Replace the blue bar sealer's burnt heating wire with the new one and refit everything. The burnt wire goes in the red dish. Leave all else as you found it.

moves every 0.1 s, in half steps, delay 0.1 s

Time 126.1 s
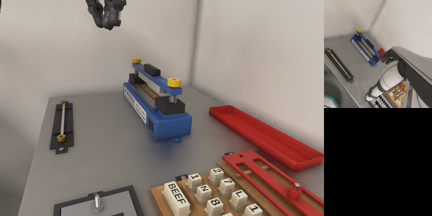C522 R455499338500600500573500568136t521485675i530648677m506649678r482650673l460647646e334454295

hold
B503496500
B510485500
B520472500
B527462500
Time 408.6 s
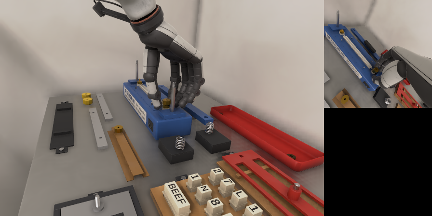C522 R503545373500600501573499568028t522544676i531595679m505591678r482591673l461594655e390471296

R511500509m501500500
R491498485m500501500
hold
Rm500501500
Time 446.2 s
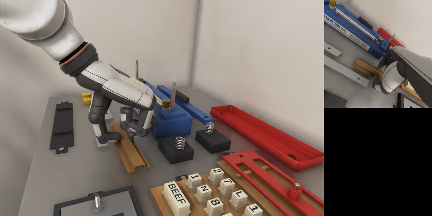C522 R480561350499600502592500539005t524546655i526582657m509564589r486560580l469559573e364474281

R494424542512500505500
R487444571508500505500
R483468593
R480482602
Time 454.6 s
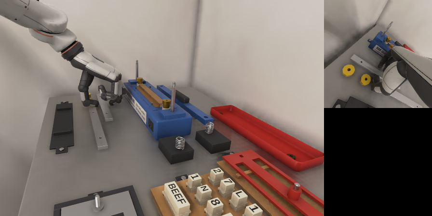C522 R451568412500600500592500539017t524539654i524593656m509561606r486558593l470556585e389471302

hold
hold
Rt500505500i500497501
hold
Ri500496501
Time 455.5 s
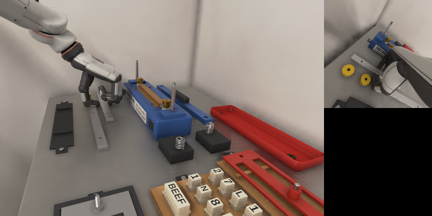C522 R451568412500600500592500539013t524540654i525588655m509561606r486558593l470556585e389471302

Ri500497501
Ri500497502
Ri500497502
Ri500497501
Ri500496501
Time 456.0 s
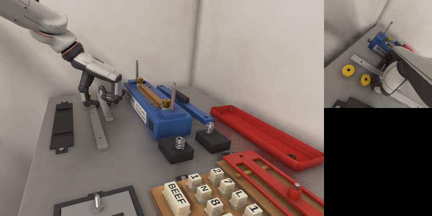C522 R451568412500600501592500539011t524540654i526584656m509561606r486558593l470556585e389471302

Ri500496501
Rt501503500i500501501
Rt501508499i500499499m500500498r500500499l501500499
Rt501512497i501495497m500500495r500500496l501500496
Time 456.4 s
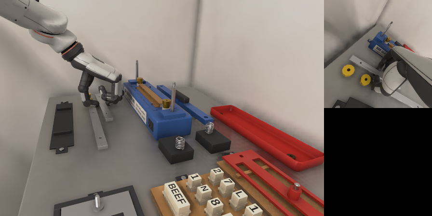C522 R451568412500600501592500539010t524540654i526580656m509561606r486558593l470556585e389471302

Rt501514496i501491496
Rt501512496i502490496m500500495r500500496l501501496
Rt501512496i502489496m500500495r500500496l501501496
Ri502490496r500500496
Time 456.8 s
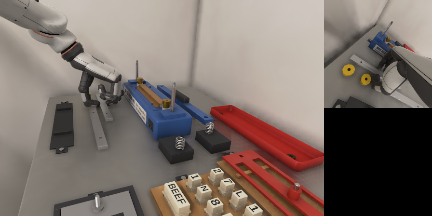C522 R451568412500600500592500539007t524543654i526581655m509562600r486557589l470556581e389471302

Rm500500496r500501496l500501497
Rm500500496r500501496l500501497
hold
Rm500500496r499501496l500501497
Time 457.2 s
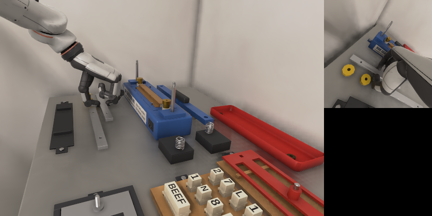C522 R451568412500600500592500539007t524544654i526581655m509562595r486558584l470558576e389471302

hold
Rm500501497r499501497l500501498
hold
Rm500502498r500502499l500501499
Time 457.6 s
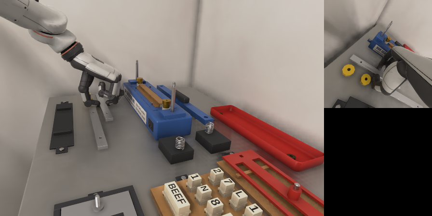C522 R451568412500600500592500539007t524544654i526581655m509563590r486559580l469559573e389471302

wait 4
R500500498
R500488498
R500468498
R500446498i502489494
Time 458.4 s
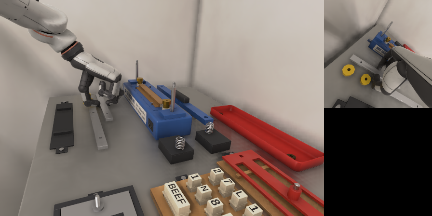C522 R451568412500600500592500539007t524544654i526582656m509564589r486560580l469560572e389471302

R504426496
R513412491500500502500
R536418482497500506500
R566440468495500512500
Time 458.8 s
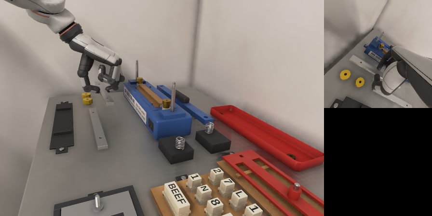C522 R452553412499600500592501539007t524544654i526581656m509564589r486560580l469560572e387471298

R586464461492500515500
R597472460492500517500
R597480474495500514500
R597490496497500506500
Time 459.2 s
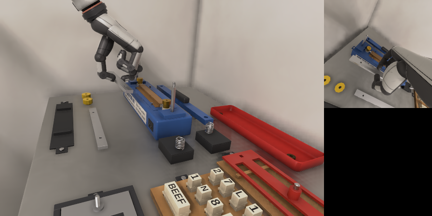C522 R468543404489599495591512539007t524544654i526581656m509564589r486560580l469560572e391472302

R595496512
R593500519
R574504520500502498500
R551510515
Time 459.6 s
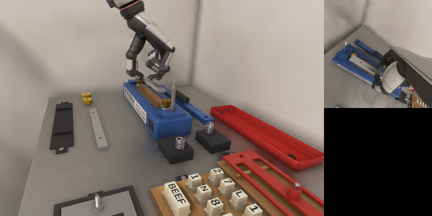C522 R489542405485599494591516539007t524544654i526582656m509564589r486560580l469560572e403475313

R527508511
R510504505
R500498500
hold
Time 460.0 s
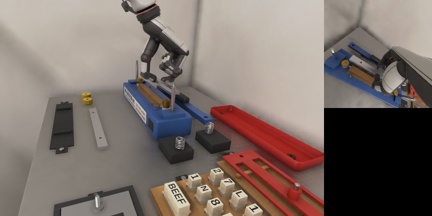C522 R497544408485599494591516538007t524544654i526582656m509564589r486560580l469560572e408478318

hold
hold
hold
hold
R500512500500502500500
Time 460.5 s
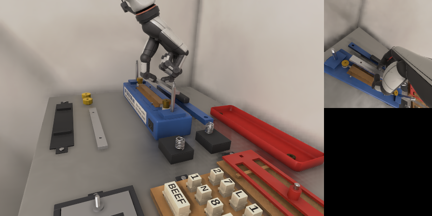C522 R497544408486599494591516538007t524544654i526582656m509564589r486560580l469560572e408477318

R502526500500506500500
R502532500
R500528498
R498518498500500500500
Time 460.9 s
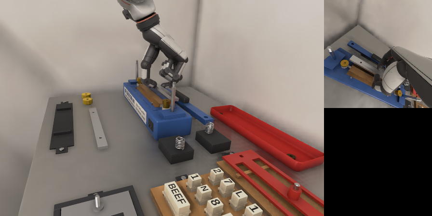C522 R497550409485599494592516535007t524544654i526582656m509564589r486560580l469560572e408478319

R498508498
R500502498
R500502498
R500502498
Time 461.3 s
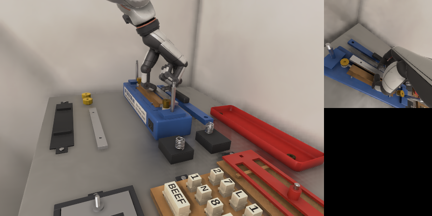C522 R497552408485599494592516535007t524544654i526582656m509564589r486560580l469560572e409478319

R498502498
hold
hold
hold
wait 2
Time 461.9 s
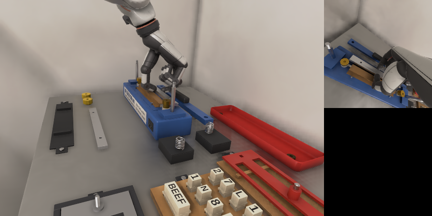C522 R497553408485599494592516535007t524544654i526582656m509564589r486560580l469560572e409478319

Rt501505498i501494497
Rt500500501i500499500
Rt500499500i500501500
R498500498t500498500i500502500
Rt500497500i500503500
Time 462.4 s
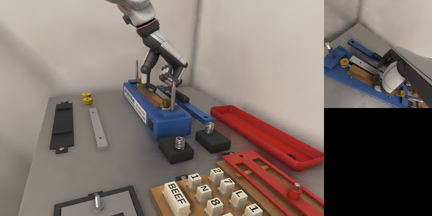C522 R497553408485599494592516535008t524544654i526582656m509564589r486560580l469560572e409478319

Rt500496500i500503500
Rt500491502i499510500m500498506r500500504l501497503
Rt500491502i498509500m500497510r500498505l500498504
Rt500492502m500497511r500497510l501497508
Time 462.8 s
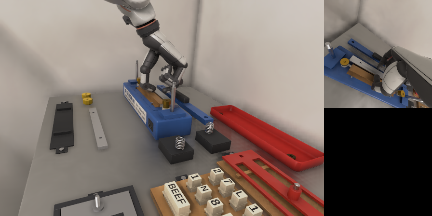C522 R497553409485599494592516535015t524540654i526590656m509562592r486560582l469558574e409478319

Rt500494501m499500509l500499505
Rm499501506r500500505
Rt500498501m500501504r500500503l501500502
R500488498r500500503l501500502
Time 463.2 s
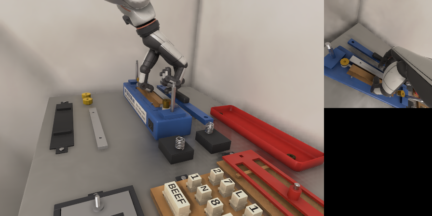C522 R497553409485599494592516535022t524534654i524594657m509561603r486558590l469556580e409478319

R498466498t500500502m500500502l501500502
R483454486502500498500t500503500r500500502l500500503
R455460467503498492500t501506500
R431474451505498488500
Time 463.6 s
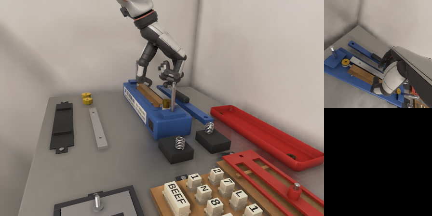C522 R495546407486599495592515536021t524535655i524594657m509561605r486558594l469556583e407477317

R416490441505498488500t500504499l501499501
R414502437505498488500
R414510437503496488500
R418520437503498492500
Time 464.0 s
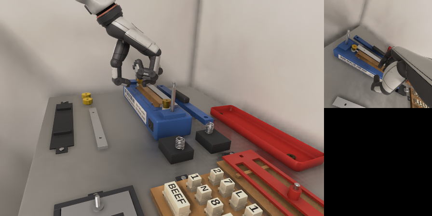C522 R477545395496600499593504538016t524540654i524594657m509561605r486557594l470555585e390471299

R428534440500500496500
R434546441
R443550446
R454546457498498502500
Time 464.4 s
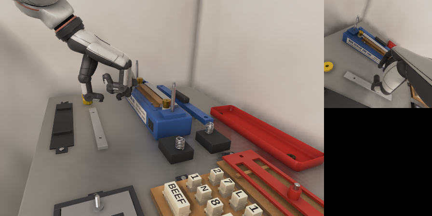C522 R462553382501600501592499538016t524540654i524594657m509561605r486557594l470555585e377472281

R467534469
R482518482
R493506491
hold
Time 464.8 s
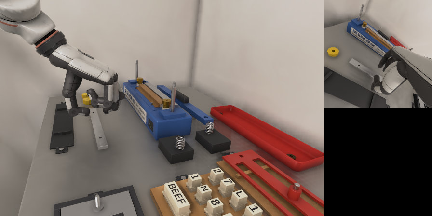C522 R455560376500600500592499539016t524540654i524594657m509561605r486557594l470555585e372474273

hold
R502500500
hold
hold
